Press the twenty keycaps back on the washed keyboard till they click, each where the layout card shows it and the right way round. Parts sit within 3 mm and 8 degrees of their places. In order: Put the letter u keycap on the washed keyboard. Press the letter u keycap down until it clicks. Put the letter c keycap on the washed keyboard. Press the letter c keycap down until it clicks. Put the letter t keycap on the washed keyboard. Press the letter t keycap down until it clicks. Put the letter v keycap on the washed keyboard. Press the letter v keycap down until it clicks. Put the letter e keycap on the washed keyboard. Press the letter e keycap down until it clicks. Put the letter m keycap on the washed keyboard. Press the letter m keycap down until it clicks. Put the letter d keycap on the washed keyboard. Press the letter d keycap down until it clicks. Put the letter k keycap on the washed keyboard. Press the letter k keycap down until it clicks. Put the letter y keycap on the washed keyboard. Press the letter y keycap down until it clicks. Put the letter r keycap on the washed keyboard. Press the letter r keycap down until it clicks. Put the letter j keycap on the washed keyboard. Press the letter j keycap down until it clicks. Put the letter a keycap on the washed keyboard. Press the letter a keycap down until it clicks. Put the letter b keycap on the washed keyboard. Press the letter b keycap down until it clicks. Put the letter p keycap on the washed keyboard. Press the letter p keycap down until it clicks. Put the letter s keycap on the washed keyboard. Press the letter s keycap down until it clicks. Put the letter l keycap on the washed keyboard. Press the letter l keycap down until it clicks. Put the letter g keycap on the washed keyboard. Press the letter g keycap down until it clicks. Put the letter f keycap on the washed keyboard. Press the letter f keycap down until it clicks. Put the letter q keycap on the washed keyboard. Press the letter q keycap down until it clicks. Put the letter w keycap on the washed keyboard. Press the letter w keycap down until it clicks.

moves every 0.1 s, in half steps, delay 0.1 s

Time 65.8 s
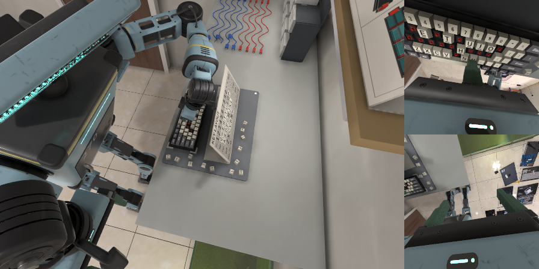C562 R451613254501600500476501403110e384559216 L476685367463593509476500403000e486622437

L501472501499516499500
L504456501498534496526
L511440502498554496500
L520428505498570496500e513456471
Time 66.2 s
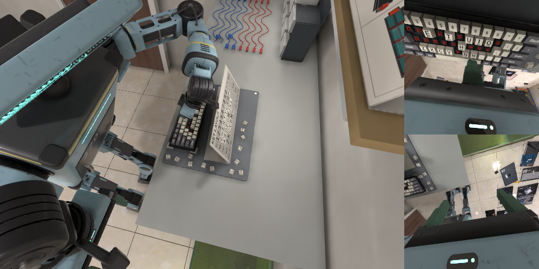C562 R451613254501600500476501403110e383558216 L476678367467593514460500408011e487618434

L531426504498576496500e511454470
L540430504498578496500e506446478
L547436502497578497500e501434482
L555440502497578497500e492428488
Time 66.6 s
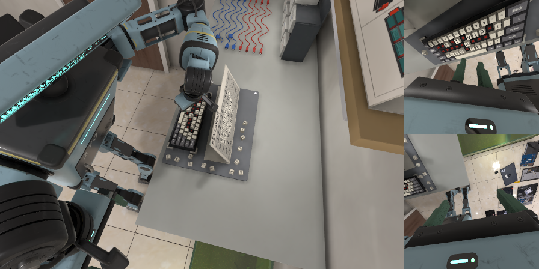C562 R451613254501600500476501403110e383558216 L484663368482595527417500444026e488606429

L562448500496580499500e490436488
L571456499496580499500e490458496
L578466498496578499500e496484499
L582476499494578500500e497500506
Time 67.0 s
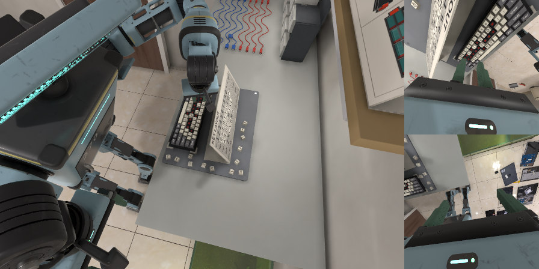C562 R451613254501600500476501403110e383559216 L498652368499596529400500500026e487597428

L586488497494578500500
L588500496496578502500
L583516495496578502500
L580526495496580502500
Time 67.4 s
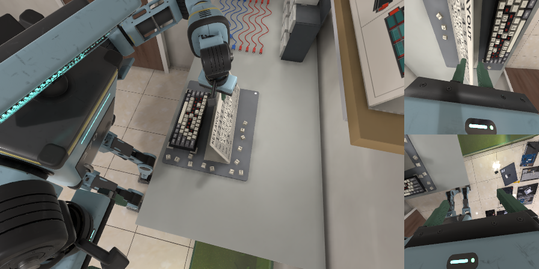C562 R451613254501600500476501403110e383558216 L516650367512597521416499554026e487600429

L573538497497580503500e502526510
L568548494497580503500e505532507
L558556493497578503500e505542507
Re499496501 L552562493499578504500e504544504
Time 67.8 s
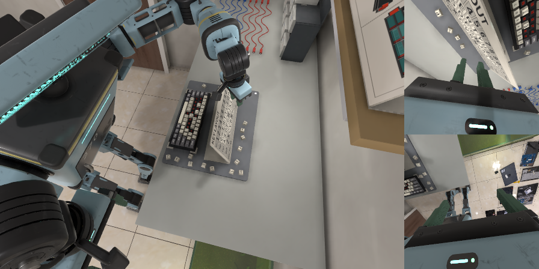C562 R451613254501600500476501403110e383559216 L531659366518598509460499592026e488607430

L545564492499578504500e504538501
L536570493499578504500e506536497
L527576492500574506500e507538493
L520568493502568504500e505536494
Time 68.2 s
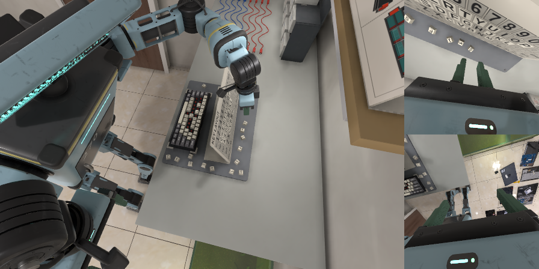C562 R451613254501600500476501403110e383558216 L540673365516599498516499599026e490615429

L511554494500552503500e505526491
L506542497500536503500
L506522497500522500500
L500516500500510500500
